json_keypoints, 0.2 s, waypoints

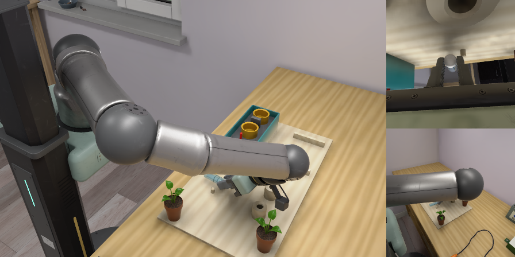R 119 -378 43, 10 70 -71, -99 15 0, 20. Camera -506 -671 722, 68 43 -60, 53 -85 0
{"arm": {"points": [106.3, -462.3, 127.5, 138.7, -381.4, 42.6, 98.9, -375.4, 42.6]}}

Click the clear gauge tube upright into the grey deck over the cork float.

{"arm": {"points": [119.1, -440.0, 162.7, 148.6, -380.4, 61.2, 114.0, -373.3, 61.5]}}
